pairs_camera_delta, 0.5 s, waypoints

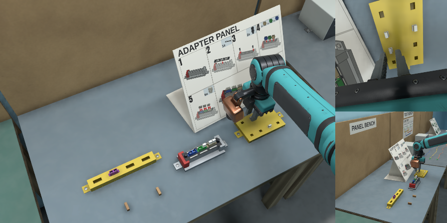R 284 10 1119, 0 57 82, 46 73 -51, 20. Camera 965, 0 -57 -82

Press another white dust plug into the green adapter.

position x=+0 y=+8 z=+11 rotation rx=-0.1 ry=-0.1 rz=+0.1
